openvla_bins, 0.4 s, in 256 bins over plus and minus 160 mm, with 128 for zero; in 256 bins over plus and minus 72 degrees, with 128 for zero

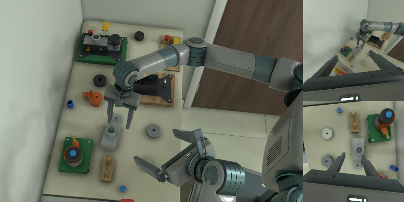R -128 83 1357, -15 69 71, -94 -32 11, 66. L 19 127 942, -52 -13 85, 78 -49 40, 128. Base. Camera 2049, 8 -54 -84

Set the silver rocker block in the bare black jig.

112 133 116 128 128 128 132 128 128 128 128 128 128 255 128 128 128
